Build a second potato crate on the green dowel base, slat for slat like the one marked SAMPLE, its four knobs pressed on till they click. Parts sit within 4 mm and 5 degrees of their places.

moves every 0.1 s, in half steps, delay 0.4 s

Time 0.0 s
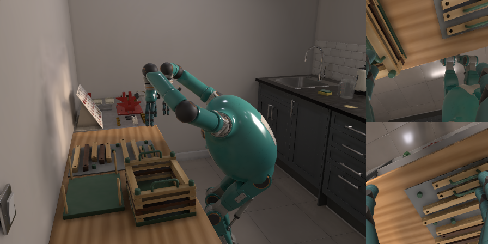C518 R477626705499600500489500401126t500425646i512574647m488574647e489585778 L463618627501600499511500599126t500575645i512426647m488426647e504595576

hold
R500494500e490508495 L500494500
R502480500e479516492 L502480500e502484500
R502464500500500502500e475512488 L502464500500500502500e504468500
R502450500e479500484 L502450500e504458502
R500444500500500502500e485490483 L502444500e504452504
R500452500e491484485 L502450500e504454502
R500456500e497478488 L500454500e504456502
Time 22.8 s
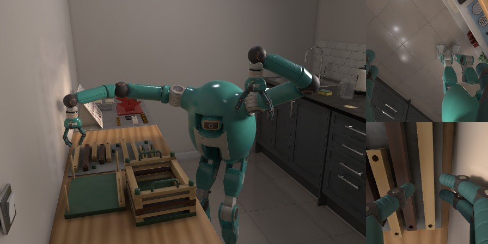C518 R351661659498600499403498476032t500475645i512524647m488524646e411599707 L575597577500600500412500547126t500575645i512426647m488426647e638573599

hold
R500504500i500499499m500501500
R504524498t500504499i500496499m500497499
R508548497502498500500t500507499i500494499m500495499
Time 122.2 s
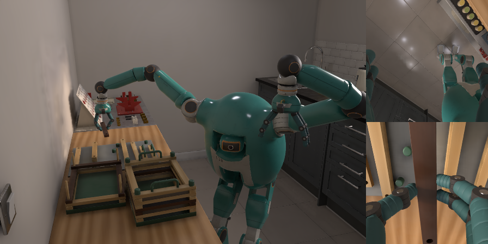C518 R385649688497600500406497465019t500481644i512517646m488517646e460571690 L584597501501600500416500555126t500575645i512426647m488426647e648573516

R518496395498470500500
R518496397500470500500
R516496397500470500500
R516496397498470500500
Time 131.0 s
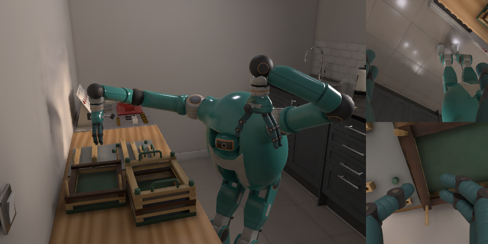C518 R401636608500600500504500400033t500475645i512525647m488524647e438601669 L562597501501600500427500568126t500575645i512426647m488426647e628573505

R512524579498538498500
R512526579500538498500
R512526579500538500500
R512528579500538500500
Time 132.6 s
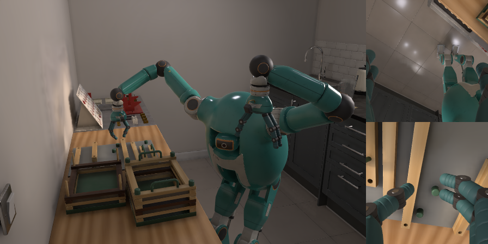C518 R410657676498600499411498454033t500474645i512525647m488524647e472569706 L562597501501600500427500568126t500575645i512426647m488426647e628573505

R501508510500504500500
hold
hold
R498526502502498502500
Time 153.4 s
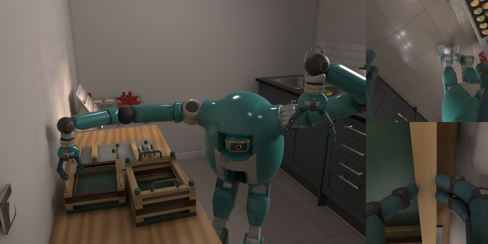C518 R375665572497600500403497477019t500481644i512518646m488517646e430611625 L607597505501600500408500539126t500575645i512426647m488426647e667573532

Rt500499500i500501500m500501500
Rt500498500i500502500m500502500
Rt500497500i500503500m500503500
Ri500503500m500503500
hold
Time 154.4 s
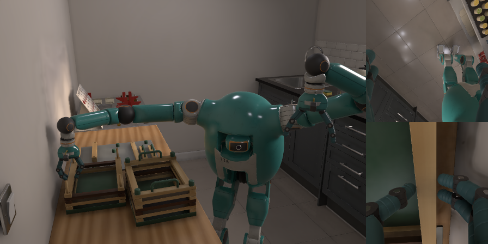C518 R375665572497600500403497477029t500477645i512523646m488523647e431611625 L607597505501600500408500539126t500575645i512426647m488426647e667573532

R516452527
R526440546500500498500
R535438561
R539440569500500496500
R543444572
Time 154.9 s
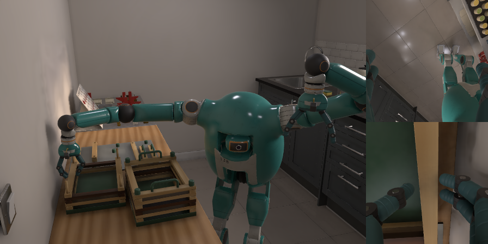C518 R376662574497600500403497477032t500475645i512524646m488524647e430610626 L606597505501600500408500539126t500575645i512426647m488426647e667573532

R543448572500502496500
R543450572
R541454569500500496500e554408552
R537462565500500496500
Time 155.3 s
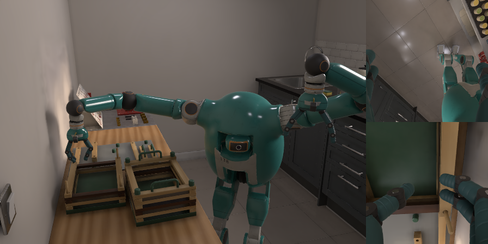C518 R383649587498600500403498477032t500475645i512524646m488525647e432599643 L607597505500600500408500539126t500575645i512426647m488426647e667573532

R521480540
R507494515
hold
hold
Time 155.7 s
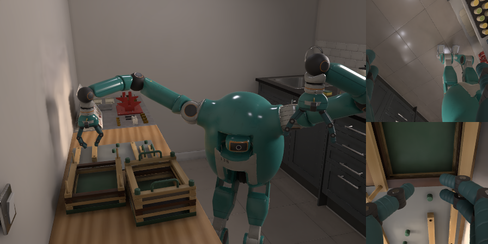C518 R392638602499600500403499477032t500475645i512524646m488525647e442577657 L607597505500600500408500539126t500575645i512426647m488426647e667573532

B499499500
B493495500
B483487500
B473479500
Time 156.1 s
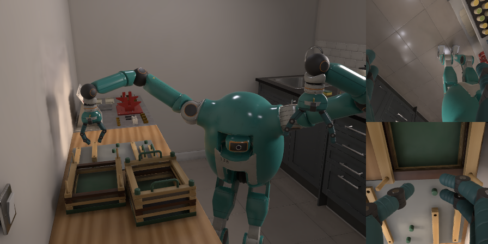C518 R394636606500600500403500477032t500475645i512524646m488525647e446572660 L606597505501600500408500539126t500575645i512426647m488426647e667573532

B469476500
B472478500
B481485500
hold
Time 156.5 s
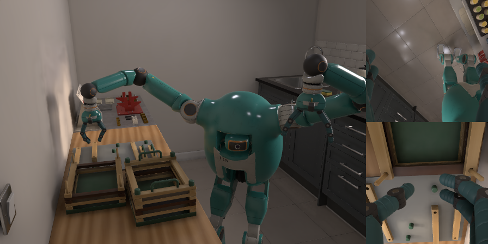C518 R393636611500600501403500477032t500475645i512524646m488525647e445572664 L605598509500600501408500539126t500575645i512426647m488426647e666573536

hold
hold
hold
hold
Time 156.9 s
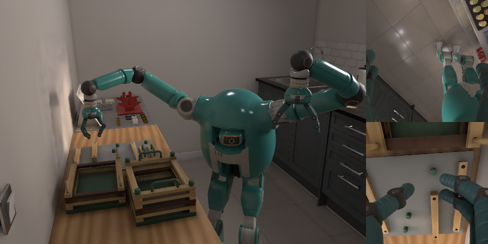C518 R388636626500600500403500477032t500475645i512524646m488525647e441572678 L601597525501600500408501539126t500575645i512426647m488426647e662573550

hold
hold
hold
hold
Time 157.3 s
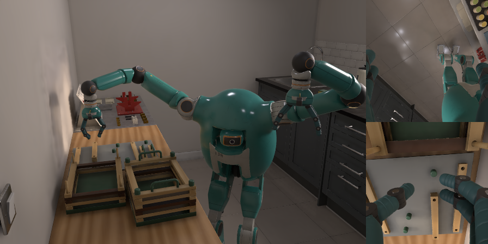C518 R389636624500600500403500477032t500475645i512524646m488525647e441572678 L602597523501600500408500539126t500575645i512426647m488426647e662573550

hold
R492504529
R484510557
R476522578
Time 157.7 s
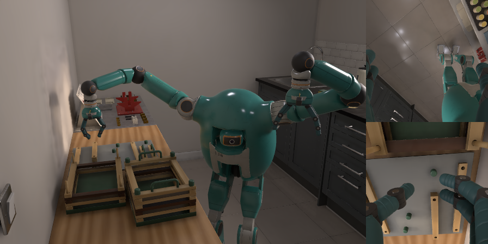C518 R389636624500600500403500477032t500475645i512524646m488525647e441572678 L602597523501600500408500539126t500575645i512426647m488426647e662573550

R473534588
R473542592498500502500
R473544592
R473544592
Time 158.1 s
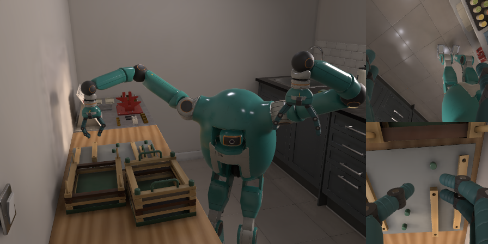C518 R386638632500600500403500477032t500475645i512524646m488525647e443570680 L602597523500600500408500539126t500575645i512426647m488426647e662573550

R471544592
R471544590500498502500
R473544586
R476542580
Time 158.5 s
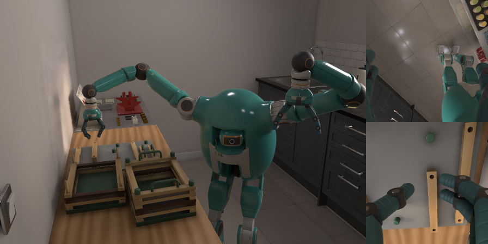C518 R380647652499600499403499477032t500475645i512524646m488525647e446569684 L602597523500600500408500539126t500575645i512426647m488426647e662573550

R476542574
R479542565
R484542549
R492526527
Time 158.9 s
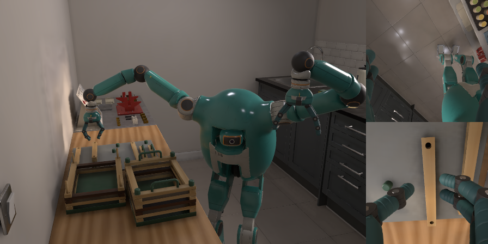C518 R374657671498600499403498476032t500475645i512524646m488525647e445572686 L602597523500600500408500539126t500575645i512426647m488426647e662573550

R497508510
hold
hold
hold
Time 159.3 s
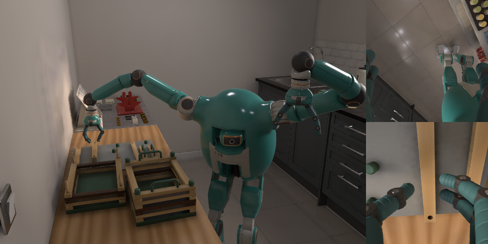C518 R370666684498600499403498475032t500475645i512524646m488525647e441578686 L602597523500600500408500539126t500575645i512426647m488426647e662573550

hold
hold
R502500498
hold
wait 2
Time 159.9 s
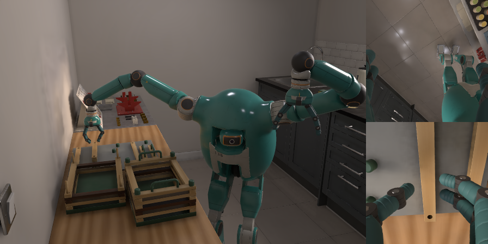C518 R370666684498600500403498476032t500475645i512524646m488525647e441579686 L602597523501600500408500539126t500575645i512426647m488426647e662573550

R496526498500500502500
R494548496
R496552496500498502500
R498540500
R502532500
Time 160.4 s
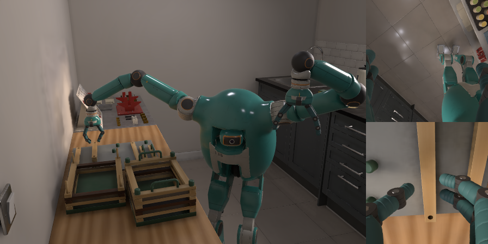C518 R370666684498600500403498476032t500475645i512524646m488525647e441578686 L602597523501600500408500539126t500575645i512426647m488426647e662573550

R500526500
R500516500
hold
hold
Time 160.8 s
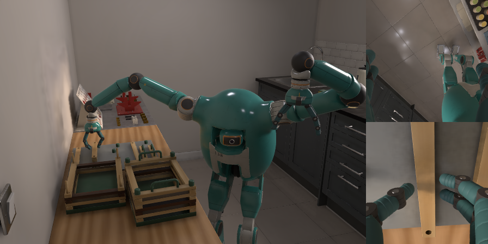C518 R369676683497600499403496475032t500475645i512524646m488525647e438582684 L602597523501600500408500539126t500575645i512426647m488426647e662573550

hold
Rt500504500i500495500m500495500
hold
Rm500495500
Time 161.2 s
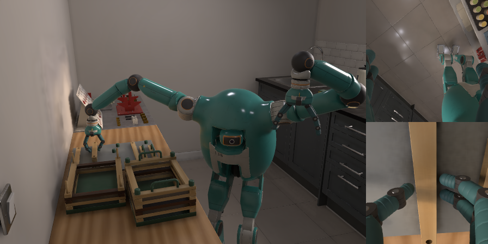C518 R369679683496600499403496475032t500475645i512524646m488525647e437584683 L602597523501600500408500539126t500575645i512426647m488426647e662573550

Rt500504500i500495500m500495500
Rt500504500i500495500m500495500
Rt500499500i500499500m500499500
Rt500510496i500492497m500491497
Rt500522490i500484493m500483493
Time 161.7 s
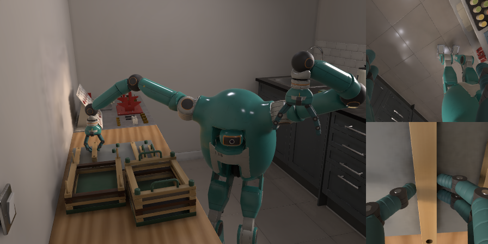C518 R369679683496600499403496475025t500478645i512520646m488520647e437584683 L602597523501600500408500539126t500575645i512426647m488426647e662573550

Rt500530485i500478490m500477489
Rt500528486m500478490
R500492500t500528486i500478491m500477490
R500480500
R500466500
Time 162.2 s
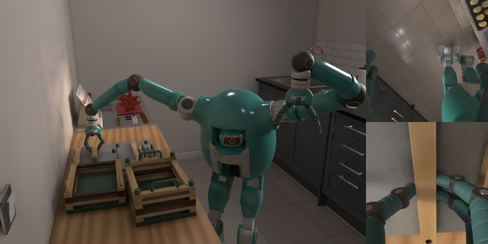C518 R369679683496600499403496475021t500480645i512518646m488518647e437584683 L602597523501600500408500539126t500575645i512426647m488426647e662573550

R500452498
R500442498
R500438500
R500452500
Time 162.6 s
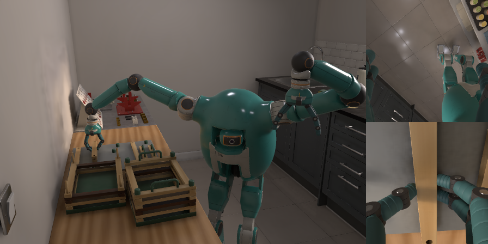C518 R369677683496600499403496475019t500481644i512518646m488517646e438583683 L602597523501600500408500539126t500575645i512426647m488426647e662573550

R500478500
hold
hold
R506484472500490500500
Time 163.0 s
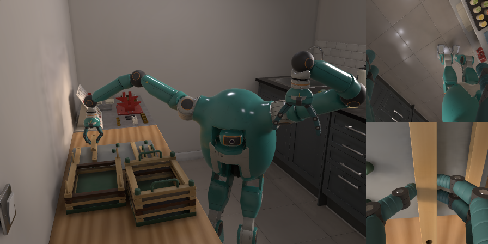C518 R369666683496600500403496475019t500481644i512518646m488517646e441578686 L602597523501600500408500539126t500575645i512426647m488426647e662573550

R516468443500482500500
R524466420500474500500
R528474404500470500500
R530480398500468500500
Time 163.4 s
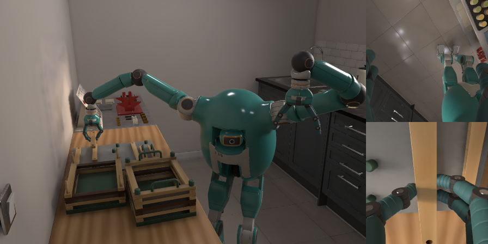C518 R369663683496600500403496475019t500481644i512518646m488517646e442577686 L602597523501600500408500539126t500575645i512426647m488426647e662573550

R530480398500468500500
R530482398500466500500
R530484396498466500500
R530482396498468500500
